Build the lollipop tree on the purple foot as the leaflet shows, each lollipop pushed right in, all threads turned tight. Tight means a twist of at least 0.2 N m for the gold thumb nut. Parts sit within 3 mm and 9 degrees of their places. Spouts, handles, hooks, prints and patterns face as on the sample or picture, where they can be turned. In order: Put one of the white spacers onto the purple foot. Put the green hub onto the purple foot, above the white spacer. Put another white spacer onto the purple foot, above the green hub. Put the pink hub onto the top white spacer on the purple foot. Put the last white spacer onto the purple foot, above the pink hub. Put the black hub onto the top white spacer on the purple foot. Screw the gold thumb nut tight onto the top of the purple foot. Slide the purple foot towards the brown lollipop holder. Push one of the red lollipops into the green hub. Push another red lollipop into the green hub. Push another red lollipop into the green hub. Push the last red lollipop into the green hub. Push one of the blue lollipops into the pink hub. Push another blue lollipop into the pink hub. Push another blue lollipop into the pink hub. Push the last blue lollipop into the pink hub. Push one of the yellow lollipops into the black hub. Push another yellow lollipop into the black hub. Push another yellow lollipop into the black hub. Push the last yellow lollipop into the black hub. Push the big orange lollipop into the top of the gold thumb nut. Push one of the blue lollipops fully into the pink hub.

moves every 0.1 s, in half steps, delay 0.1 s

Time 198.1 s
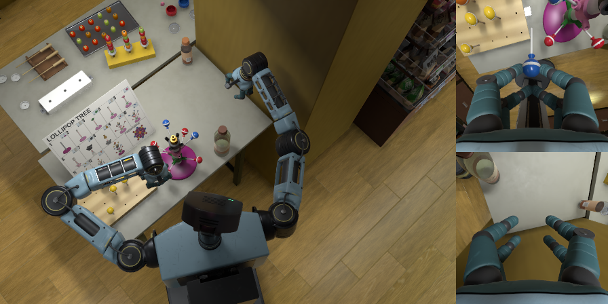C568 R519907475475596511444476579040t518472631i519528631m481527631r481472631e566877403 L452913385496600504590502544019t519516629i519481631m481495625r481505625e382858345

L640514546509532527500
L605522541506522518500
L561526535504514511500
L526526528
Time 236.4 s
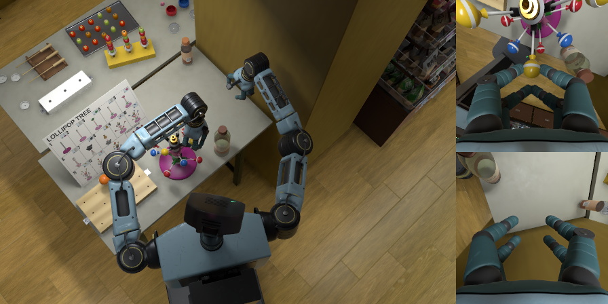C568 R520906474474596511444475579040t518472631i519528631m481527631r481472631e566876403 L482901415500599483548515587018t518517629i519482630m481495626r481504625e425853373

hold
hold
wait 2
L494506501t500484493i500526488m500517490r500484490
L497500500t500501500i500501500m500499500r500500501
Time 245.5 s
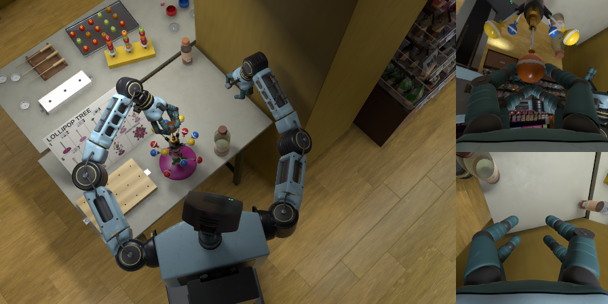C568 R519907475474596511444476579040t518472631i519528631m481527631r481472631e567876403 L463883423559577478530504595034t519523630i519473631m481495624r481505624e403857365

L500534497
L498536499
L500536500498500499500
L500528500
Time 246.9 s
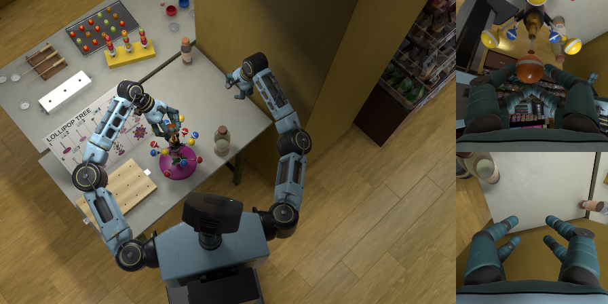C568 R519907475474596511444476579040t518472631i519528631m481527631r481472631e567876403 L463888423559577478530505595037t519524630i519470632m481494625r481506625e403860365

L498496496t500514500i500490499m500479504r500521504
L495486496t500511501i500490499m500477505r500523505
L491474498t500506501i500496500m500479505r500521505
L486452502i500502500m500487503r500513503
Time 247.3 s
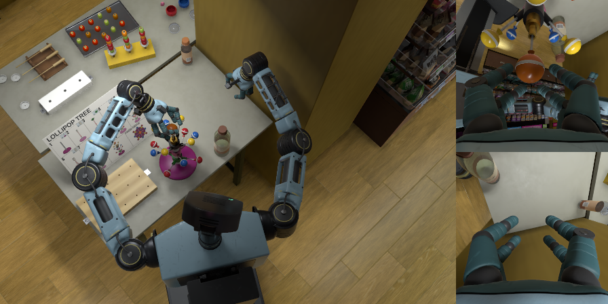C568 R519906475474596511444476579040t518472631i519528631m481527631r481472631e567876403 L463887423560577477530505595057t519535630i519462631m481479628r481521628e402860365

L476436504502500501500t500497500i500505500m500494501r500505501
L459436506506498502500t500497500i500505500
L437446509513496503500m500504500r500496500
L403468513525492507500t500493499i500510499m500512498r500489498
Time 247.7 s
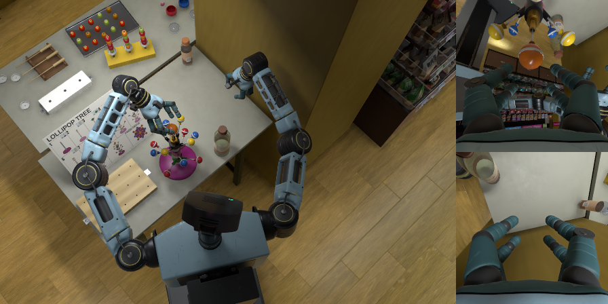C568 R519907475474596511444476579040t518472631i519528631m481527631r481472631e567876403 L460879424559577478530504595053t519534631i519464631m481467631r481533631e404856365

L372486517538488510500t500499500i500502500m500499500r500501500
L350502520553484516500
L339512521562482521500t500503501m500494501
L339516521569480526500
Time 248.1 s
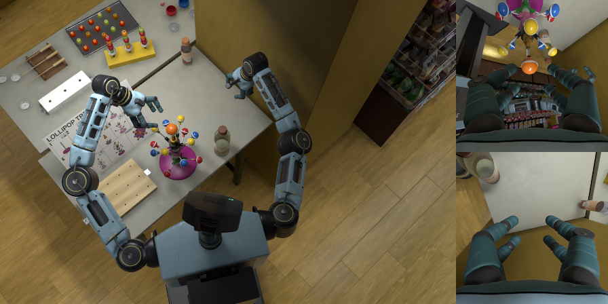C568 R519907475474596511444476579040t518472631i519528631m481527631r481472631e567876403 L443876428557582495524489596046t519531631i519469631m481470630r481530631e395854359

L342520521571480530500i500499500e414518395
L343526519571478533500
L343528519570478534500
L342532521565478533500
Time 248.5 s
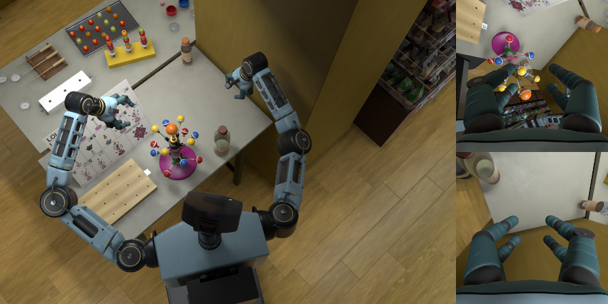C568 R519906475474596511444476579040t518472631i519528631m481527631r481472631e567876403 L415879433541583537518453587049t519533631i519468631m481467631r481533631e378858339

L343532522561480532500
L354532521552482528500
L371530519540486524500
L402522515528490517500
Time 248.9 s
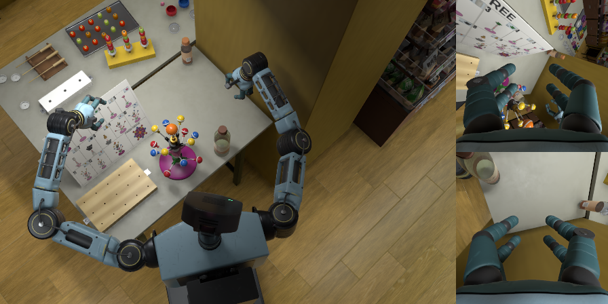C568 R519906475475596511444476579040t518472631i519528631m481527631r481472631e567876403 L393884437525574563519433572049t519533631i519467631m481467631r481533631e373863328

L431516510517494511500
L462510506508496506500
hold
L496500499
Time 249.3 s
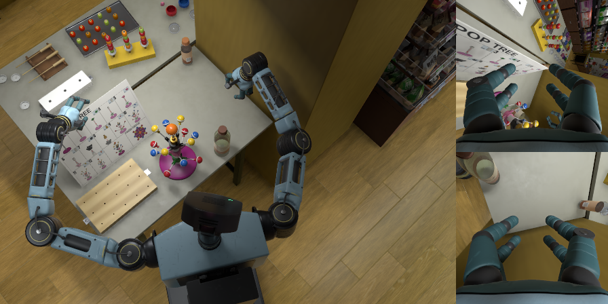C568 R518906475475596511444476579040t518472631i519528631m481527631r481472631e567876403 L379887439517567572521426564049t519533631i519467631m481467631r481533631e372866324

hold
hold
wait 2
L506498499
hold
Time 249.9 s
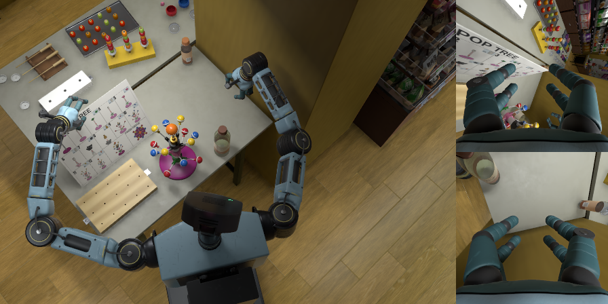C568 R519906475475596511444476579040t518472631i519528631m481527631r481472631e567876403 L378887440516567573521426564049t519533631i519467631m481467631r481533631e372866324

L506498499
hold
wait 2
L514502501498498496500t500499500i500501500m500502500r500499500
L529506505496494489500t500491498i500514498m500514498r500486498
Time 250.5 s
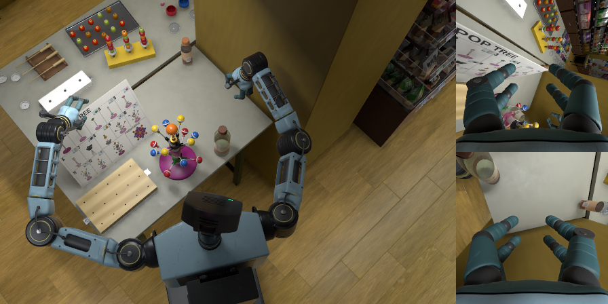C568 R519906475475596511444476579040t518472631i519528631m481527631r481472631e567876403 L379887440516567573521426564049t519533631i519467631m481467631r481533631e372866324

L559516513485488473500t500496500i500503500m500503500r500496500
L586526519474478459500t500488497i500517496m500517496r500483496e516490548
L609532527460468441500t500502501i500496501m500496501r500504501
L619536530449458429500t500503501r500505501
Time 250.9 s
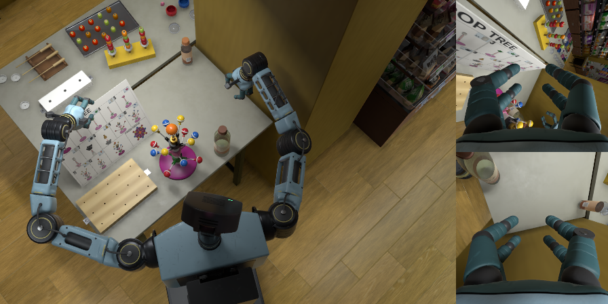C568 R518906475475596511444476579040t518472631i519528631m481527631r481472631e567876403 L386889441520569569509428569034t519526630i519475630m481476630r481524630e373865328

L620536528439450425500i500492502
L616538527432446424500
L611536523427444428500
L608536524423442432500
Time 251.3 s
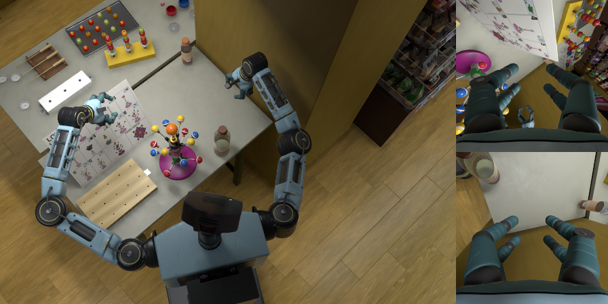C568 R519907475475596511444476579040t518472631i519528631m481527631r481472631e567876403 L404895446533577554467456584041t519529631i519472631m481471631r481528631e378864340

L607536523420440440500
L610540522415440446500
L614544523413438452500
L618548521411440458500
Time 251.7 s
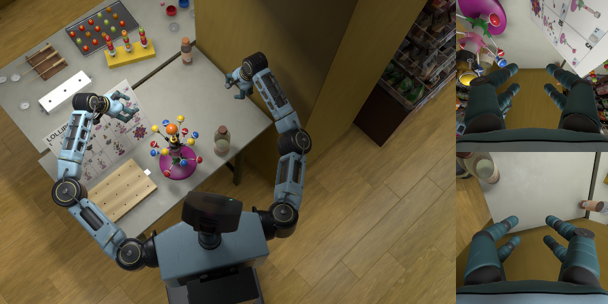C568 R519906475475596511444476579040t518472631i519528631m481527631r481472631e567876403 L421901449548582532435508575041t519529631i519471631m481471631r481529631e389864355

L619552520417446466500
L613554512428454475500
L590546505447466484500
L564538496466478491500
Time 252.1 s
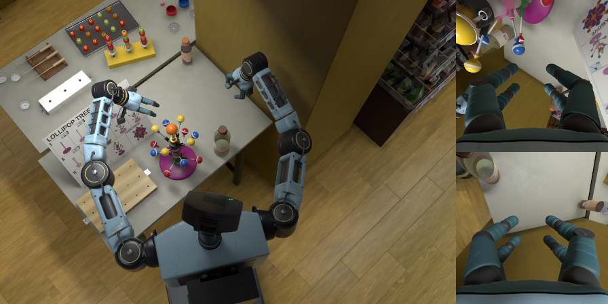C568 R519907475475596511444476579040t518472631i519528631m481527631r481472631e567876403 L439909453558581510423550540041t519529631i519471631m481471631r481529631e410867370

L536522493482488496500
hold
hold
hold
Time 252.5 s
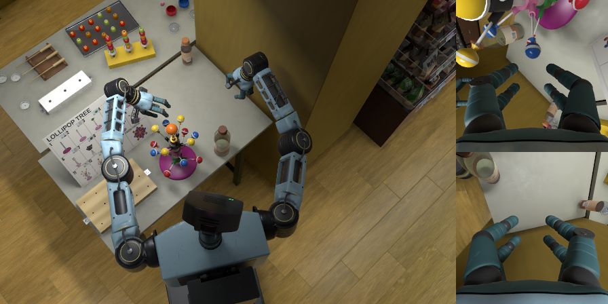C568 R519907475474596511444476579040t518472631i519528631m481527631r481472631e567876403 L447914453561579503422558524041t519529631i519471631m481471631r481529631e421870374

hold
L501500493500500500500
hold
L502502491
L504508488
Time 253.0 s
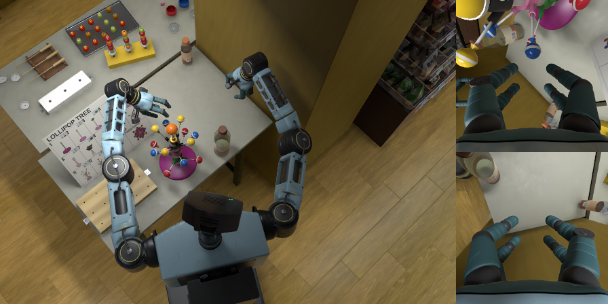C568 R519907475474596511444476579040t518472631i519528631m481527631r481472631e567876403 L447915453561579503422558523041t519529631i519471631m481471631r481529631e422870374

L509520482
L517532475
L519538472
L518534474
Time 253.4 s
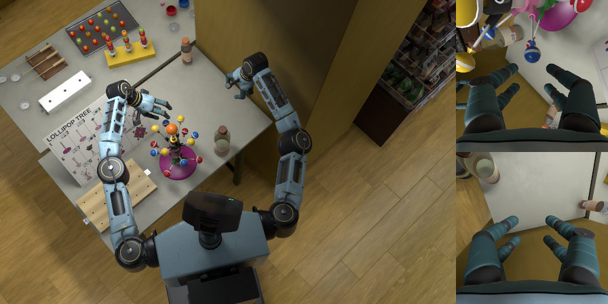C568 R519907475474596511444476579040t518472631i519528631m481527631r481472631e567876403 L449918451560580503422558523041t519529631i519471631m481471631r481529631e414872372

L513524480
L508512486
hold
hold
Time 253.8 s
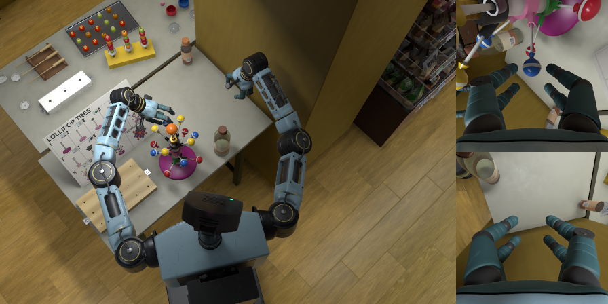C568 R519907475474596511444476579040t518472631i519528631m481527631r481472631e567876403 L451922449561580503422558523041t519529631i519471631m481471631r481529631e410873370

Lt500488500i500512500m500512500r500488500
hold
Lt500488500i500513500m500513500r500488500
Lt500496498i500506498m500506498r500494498
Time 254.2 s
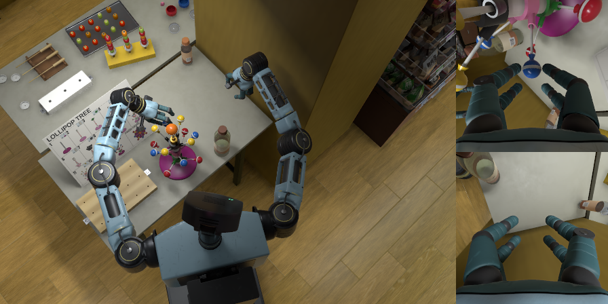C568 R519907475474596511444476579040t518472631i519528631m481527631r481472631e567876403 L451922449561579503422558523026t519521631i519478631m481478631r481522631e410873370

Lt500485493i500524489m500521490r500479491
Lt500474486i500539476m500534478r500467479
Lt500470483i500543470m500535474r500465475
Lt500473486i500541473m500524483r500476483
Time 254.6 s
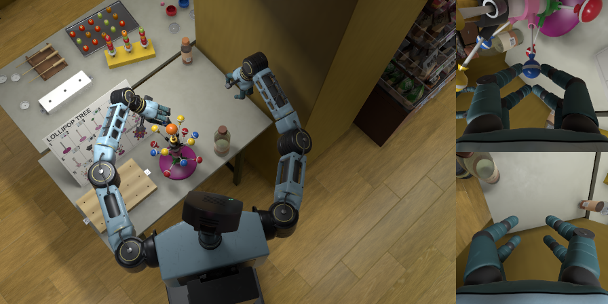C568 R519907475474596511444476579040t518472631i519528631m481527631r481472631e567876403 L451922449561579503422558523021t519518630i519481631m481495626r481506626e410873370

Lt500479491i500534481m500516490r500483490
Lt500486494i500526487m500509495r500491495
Lt500488496i500523490m500505498r500495498
Lr500494497
Lm500506497
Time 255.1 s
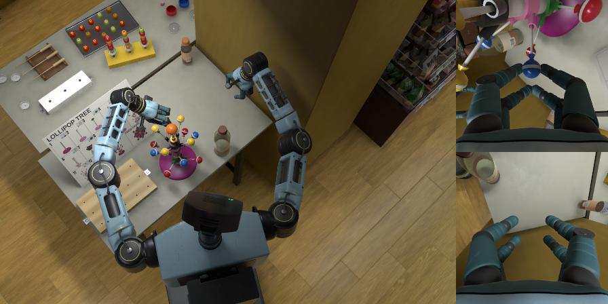C568 R519907475474596511444476579040t518472631i519528631m481527631r481472631e567876403 L451922449561579503422558523021t519518630i519480631m481494626r481506626e410873370

hold
hold
L498500496
hold
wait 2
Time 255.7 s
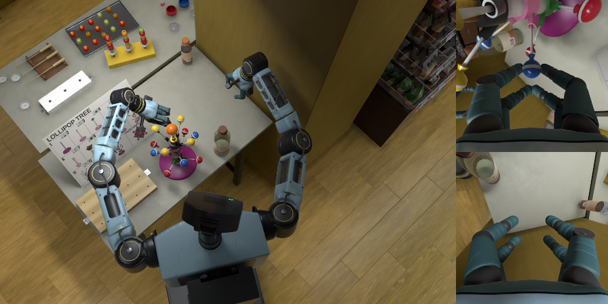C568 R519907475474596511444476579040t518472631i519528631m481527631r481472631e567876403 L451922449561579503422558523021t519518630i519481631m481494626r481506626e410873370

L498498493503498500500
L497496490506498499500
L497494488507496501500
L495494486507496501500t500485494i500525488m500509495r500491495
